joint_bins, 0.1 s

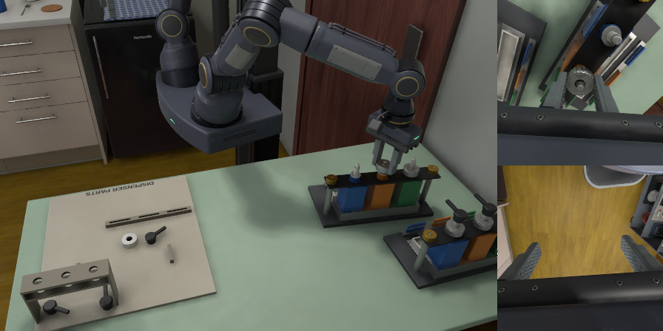R joints 20 -22 18 115 -13 86 -2, 250 -279 305, 0 0 -100, 0 100 0, 110. L joints 85 27 -52 77 36 72 53, -148 648 155, 0 0 -100, 19 -98 0, 34. Torso joints 533. Base. Camera 510 1196 775, -37 -69 -62, -88 47 1

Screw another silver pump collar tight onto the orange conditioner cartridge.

128 128 128 128 128 128 128 255 128 129 128 128 129 127 128 71 128 128 128 128
